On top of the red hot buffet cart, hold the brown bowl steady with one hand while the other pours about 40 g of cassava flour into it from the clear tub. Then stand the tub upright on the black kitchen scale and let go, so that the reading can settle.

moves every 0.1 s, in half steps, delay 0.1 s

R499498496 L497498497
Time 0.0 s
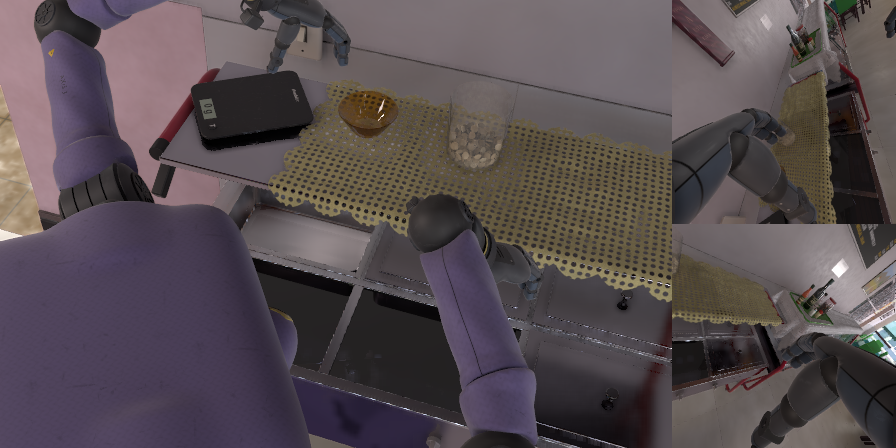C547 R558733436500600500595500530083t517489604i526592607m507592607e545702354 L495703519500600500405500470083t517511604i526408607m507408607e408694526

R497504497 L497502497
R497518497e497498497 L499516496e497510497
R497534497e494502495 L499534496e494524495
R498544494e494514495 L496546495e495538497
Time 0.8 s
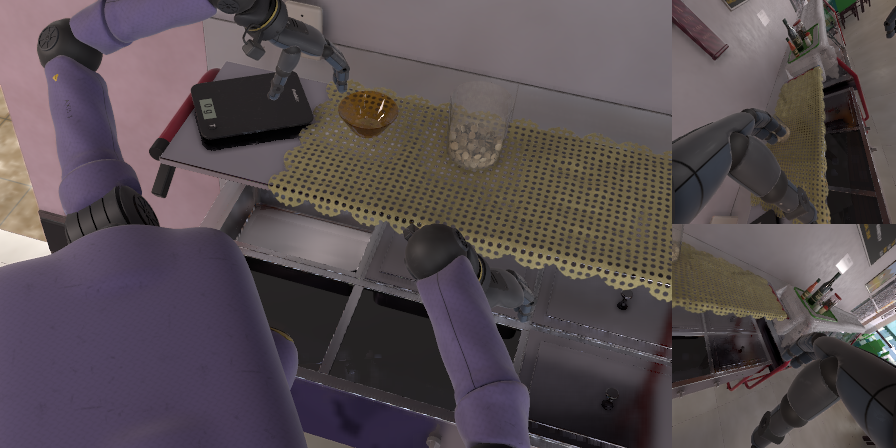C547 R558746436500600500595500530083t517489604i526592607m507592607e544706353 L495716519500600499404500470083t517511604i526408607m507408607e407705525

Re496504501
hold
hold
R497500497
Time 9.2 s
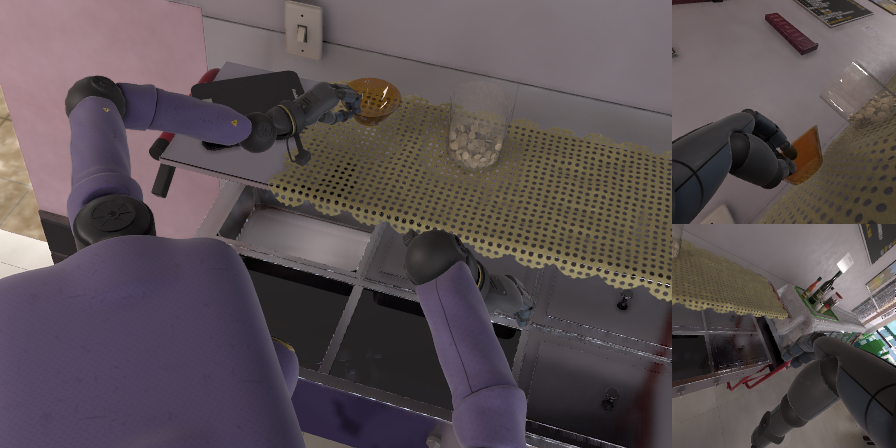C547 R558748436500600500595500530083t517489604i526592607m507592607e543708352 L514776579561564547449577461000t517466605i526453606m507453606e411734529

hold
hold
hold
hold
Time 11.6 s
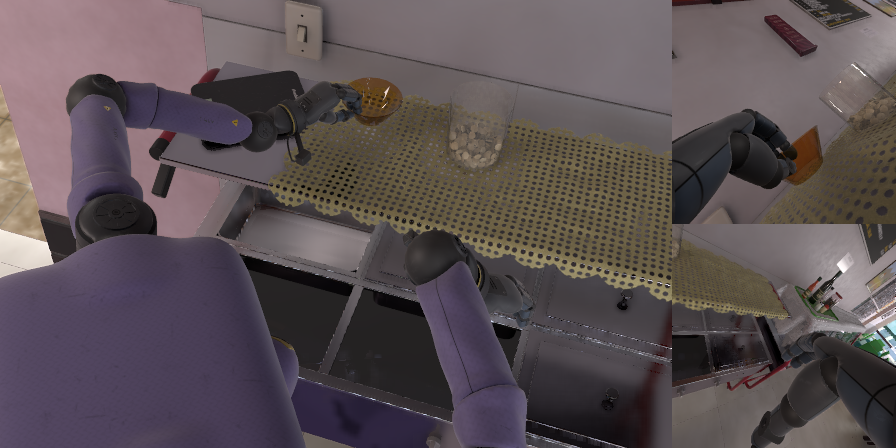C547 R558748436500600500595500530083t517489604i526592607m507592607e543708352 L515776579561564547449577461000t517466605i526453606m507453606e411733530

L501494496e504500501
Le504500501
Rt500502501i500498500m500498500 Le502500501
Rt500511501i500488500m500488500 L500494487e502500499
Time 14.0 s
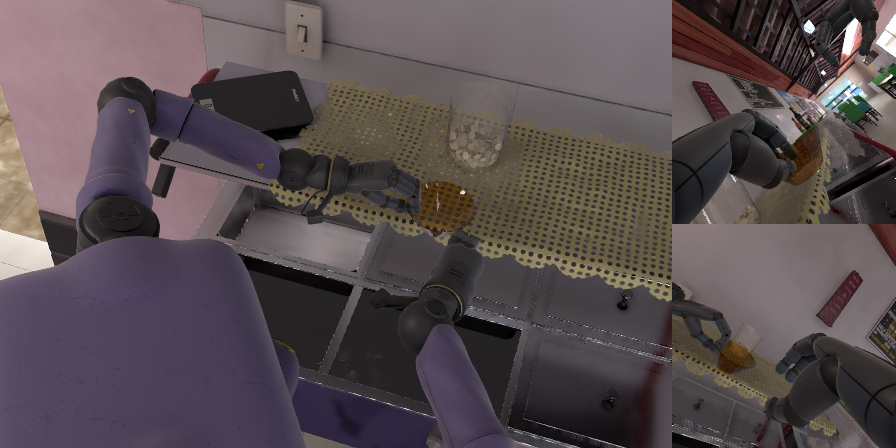C547 R552758469520580557541440569032t517516605i526564606m507564606e547731354 L539774515575566489435575510000t517466605i526453606m507453606e422736532

R495512526515480487500e475642514 L512494471499526498500
R499520546517478487500 L515490473497534497500
R506530548519478486500e453624537 L516492477495536497500e532484503
R504530536516478485500e455568530 L514498483493538498500t504478490i500519488e516522497
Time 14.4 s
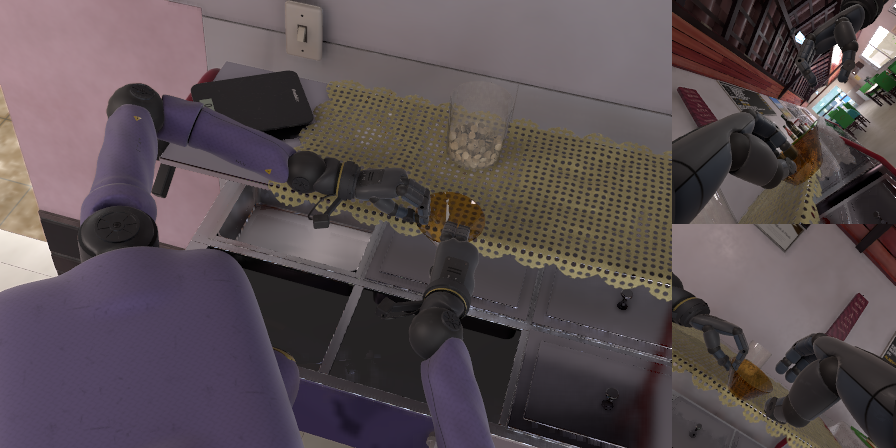C547 R551762478517571568524430567032t517516605i526564606m507564606e544751357 L542774509574566485436575516000t517466605i526453606m507453606e425739532

R503520518514484490500e468524518 L507494496493536498500e505528496
R500510508508490493500e478502511 Le497534497
R497504503505494496500e479498508 Le497534497
Re483494505 Le497534497
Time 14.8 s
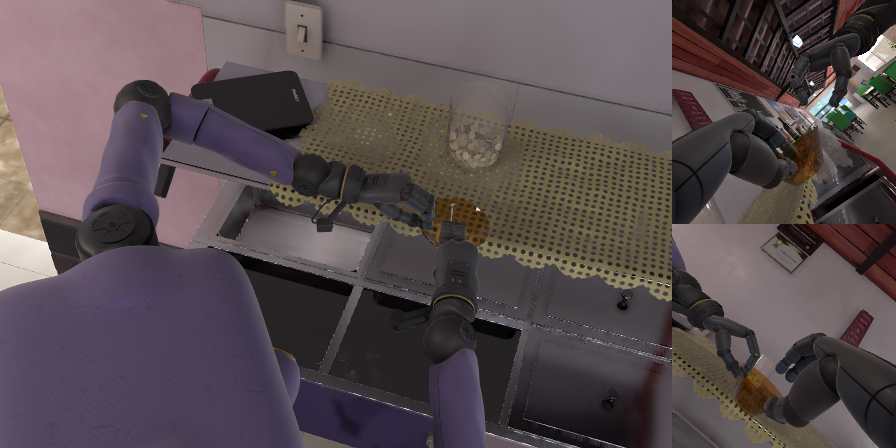C547 R552766483514565575512424564032t517516605i526564606m507564606e540761361 L543774507574565484437576518000t517466605i526453606m507453606e428738532

Re484492503 L502496501e497534497
Re484492503 Le497534497
Re484492503 Le497534497
Re484492503 Le497534497
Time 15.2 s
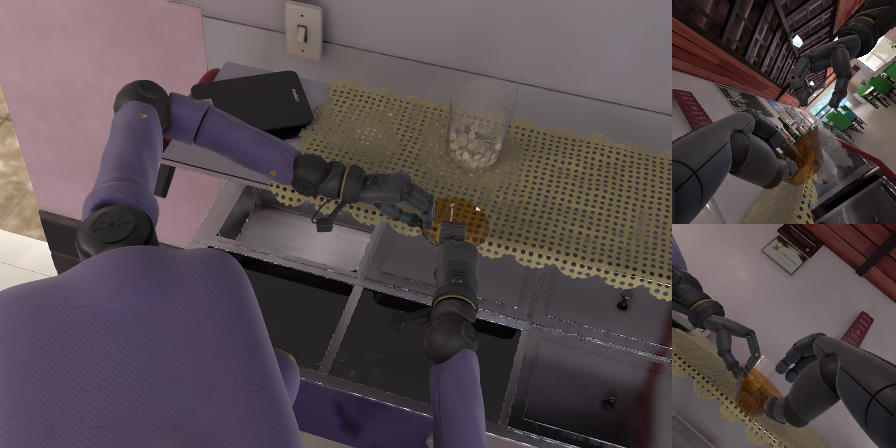C547 R552766483514564575512423563032t517516605i526564606m507564606e540761361 L543774507574565484437576518000t517466605i526453606m507453606e428738532

Re484492503 Le497534497
Re484492503 Le497534497
Re484492503 Le497534497
Re484492503 Le497534497
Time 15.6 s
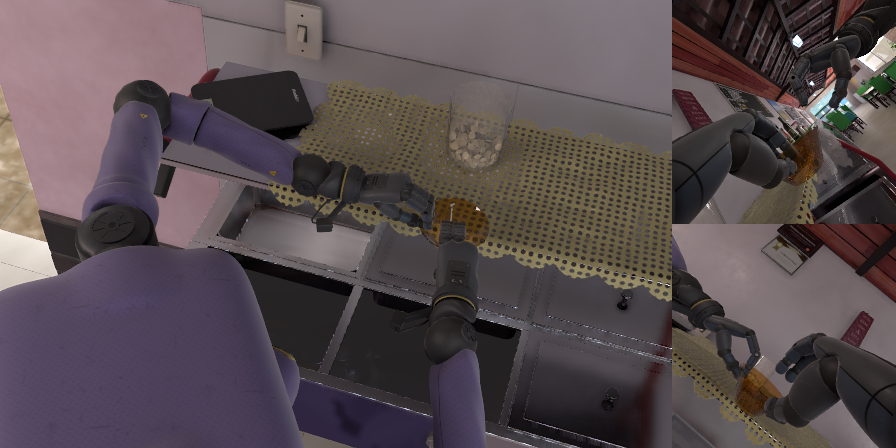C547 R552766483514564575512423563032t517516605i526564606m507564606e540761361 L543774507574565484437576518000t517466605i526453606m507453606e428738532

R496496493e485492500 Le497534497
R496494493e485492500 Le497534497
Re485492500 Le497534497
Re484492503 Le497534497
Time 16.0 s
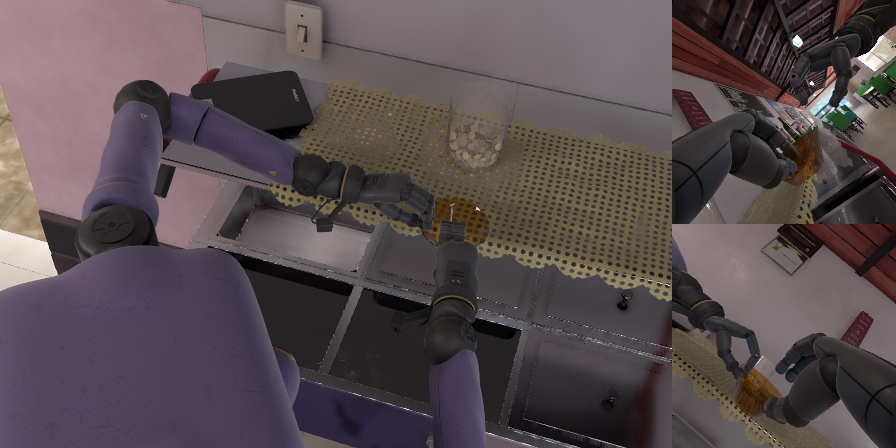C547 R551766483514564575512423563032t517516605i526564606m507564606e540761361 L543774507574565484437576518000t517466605i526453606m507453606e428738532

Re484492503 Le497534497
Re484492503 Le497534497
Re484492503 Le497534497
Re484492503 Le497534497
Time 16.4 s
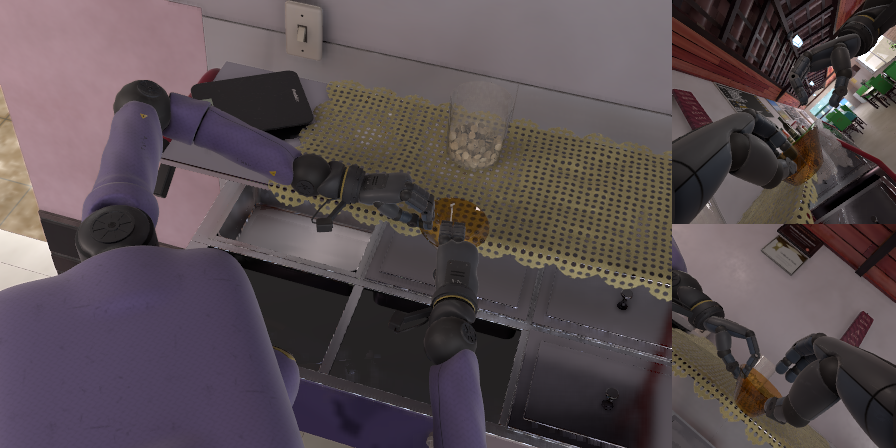C547 R551766483514564575512423563032t517516605i526564606m507564606e540761361 L543774507574565484437576518000t517466605i526453606m507453606e428738532

Re484492503 Le517482501
Re484492503 Le517482501
L499496496500500500500
R498502501
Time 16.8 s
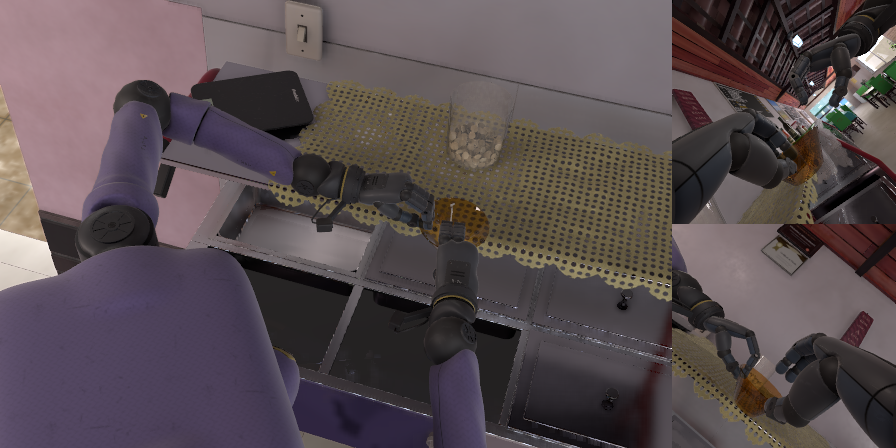C547 R551766483514564575512423563032t517516605i526564606m507564606e540761361 L543774507574566484437575518000t517466605i526453606m507453606e428738532

R502508506500498500500
R501516512500494500500
R503522518500492500500t500503500i500497500m500497500
R502526522500492500500t500505500i500495500m500495500
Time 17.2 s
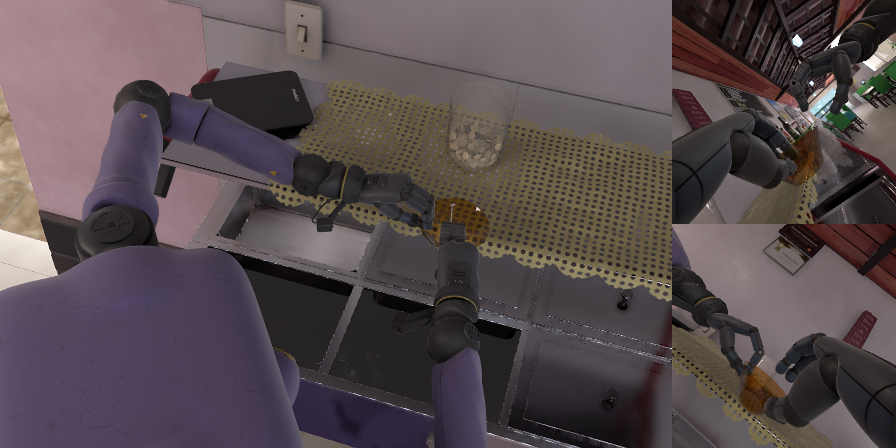C547 R552769485511564576510423564032t517516605i526564606m507564606e539761363 L543774507574566484437575518000t517466605i526453606m507453606e428738532

R505526524500494500500
R503522518500494500500t500504500i500495500m500495500
R501516512t500503500i500495500m500495500 L496496495
R502510508502498499500t500503500i500495500m500495500
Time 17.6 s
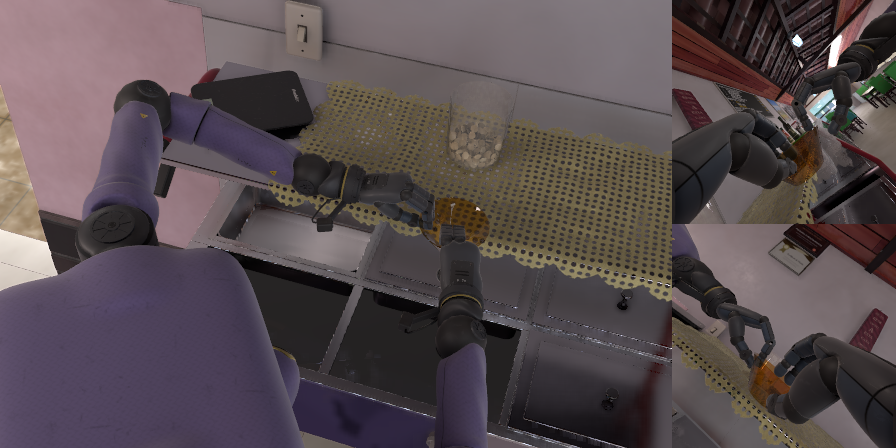C547 R553775490508565576507424564022t517521605i526558606m507558606e537758369 L543774507574566484437575518000t517466605i526453606m507453606e428738532

R500508506502498499500t500504500i500495500m500495500
Ri500495500m500495500e496486514
R498500499t500504500i500499500m500495500
Rt500504500i500501500m500495500
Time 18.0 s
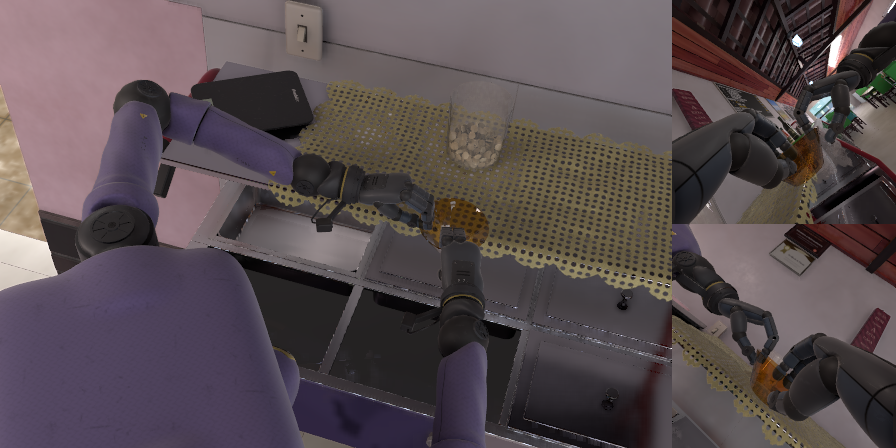C547 R553776492507564577506423564013t517524605i526553607m507553607e535758372 L543774507574566484437575518000t517466605i526453606m507453606e428738532

Rt500504500m500495500
Rt499504500
Rt499504500m500494500
Rt500504500
